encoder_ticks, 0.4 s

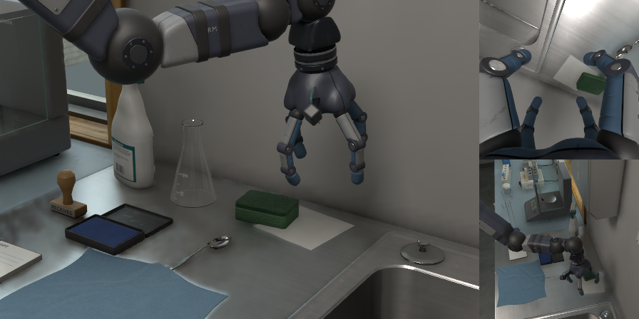R joints 27 38 69 0 -97 -96, 483 -245 1066, 14 -7 -99, 35 94 -2, 110, tips 0 -66 147, 60 0 147, 0 60 147, -60 0 147. Torso joints 588. Base. Camera -495 -768 1498, 76 53 -36, 57 -82 0
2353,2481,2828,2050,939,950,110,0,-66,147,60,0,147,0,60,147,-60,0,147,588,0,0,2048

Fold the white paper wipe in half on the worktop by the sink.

2337,2461,2807,2074,1041,1068,81,0,-52,147,42,0,147,0,42,147,-42,0,147,588,0,0,2048
